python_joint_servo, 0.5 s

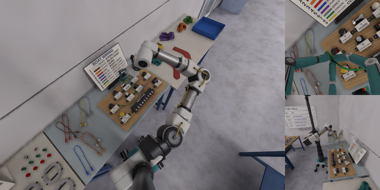R joints 110 71 -82 112 -78 81 7, 496 -215 421, 41 31 -86, -69 -52 -51, 8, tips 0 -14 200, 9 4 199, -6 3 198. Torso joints 445. Base. Camera 31 -48 1099, 38 -27 -89, -59 -81 0
arm.servo_j([1.913, 1.239, -1.426, 1.961, -1.354, 1.418, 0.130])
arm.gripper.move(0.008)
arm.move_thumb(0.000, -0.014, 0.200)
arm.move_index(0.009, 0.004, 0.199)
arm.move_middle(-0.006, 0.003, 0.198)
torso.move(0.445)
base.move(0.000, 0.000, 0.000)

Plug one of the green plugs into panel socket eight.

arm.servo_j([1.918, 1.181, -1.506, 1.935, -1.470, 1.589, 0.486])
arm.gripper.move(0.000)
arm.move_index(0.001, 0.002, 0.197)
arm.move_middle(0.003, 0.002, 0.195)
